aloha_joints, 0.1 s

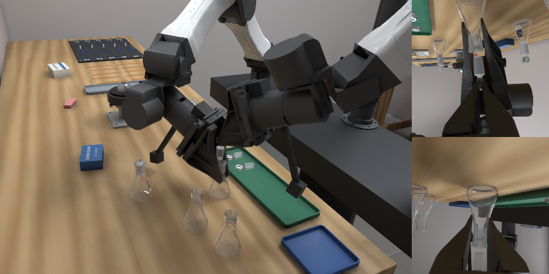R joints 34 53 69 57 30 -86, 383 67 47, -47 73 -50, -85 -52 3, 21. L joints 23 0 142 -21 55 -20, 382 69 120, 42 -80 -42, 89 46 1, 5. Camera 653 541 417, -39 -79 -47, -91 42 4
[0.405, -0.006, 2.478, -0.367, 0.961, -0.342, 0.06, 0.589, 0.917, 1.206, 0.989, 0.518, -1.498, 0.28]

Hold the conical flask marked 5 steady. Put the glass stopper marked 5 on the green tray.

[0.405, -0.030, 2.459, -0.357, 0.956, -0.344, 0.00, 0.589, 0.917, 1.206, 0.989, 0.518, -1.498, 0.22]
